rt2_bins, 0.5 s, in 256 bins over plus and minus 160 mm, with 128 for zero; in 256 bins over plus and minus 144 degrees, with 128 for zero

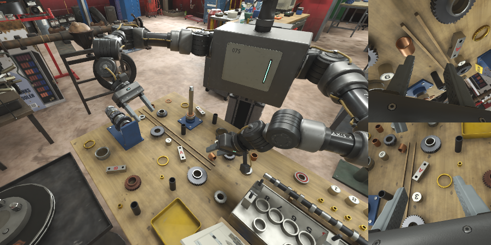R 504 -264 205, 2 75 -66, 100 -3 -1, 67. L 433 17 90, -3 -61 -79, 54 -67 51, 43. Base. Camera 853 143 618, -63 -40 -67, -54 84 0

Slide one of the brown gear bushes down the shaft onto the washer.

0 164 87 135 128 128 118 100 105 125 108 135 142 144 155 128 128 128
